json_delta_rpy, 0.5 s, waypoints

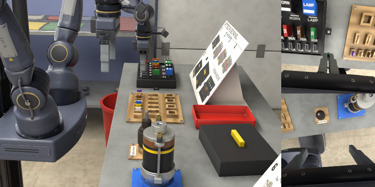R 325 -329 291, 0 0 -100, 0 -100 0, 110. L 383 242 98, 0 0 -100, 5 -100 0, 4. Base. Camera 477 -1353 596, -6 93 -36, 100 7 2

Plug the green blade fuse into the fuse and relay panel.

{"right": {"position": {"x": -0.1, "y": 0.2, "z": 0.1}}, "left": {"position": {"x": -1.2, "y": 143.9, "z": -1.0}, "rotation": {"roll": 0.0, "pitch": 0.1, "yaw": 0.0}, "grip": 0.00}, "base": {"forward": 0.0, "left": 0.2, "turn_left": 0.0}}
